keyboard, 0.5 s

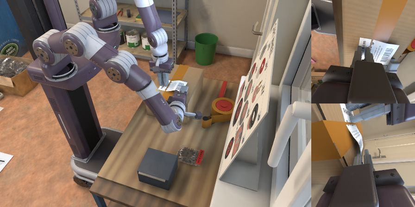R 81 734 843, 29 12 95, 5 -99 11, 11. L -5 738 908, 8 100 -3, 92 -8 -38, 14. Base. Camera 896, -4 69 72, 100 6 0

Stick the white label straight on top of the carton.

R> a10 r9 s45 z6
